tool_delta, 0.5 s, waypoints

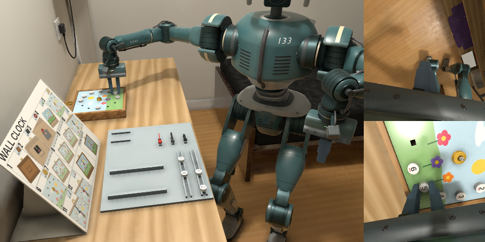R -311 635 1314, -1 100 1, -99 -1 -13, 18. L 352 542 692, 0 100 1, -83 0 55, 0. Base. Camera 690, -1 52 85, 100 3 0

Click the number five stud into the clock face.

R501500509500500500482 B500500500
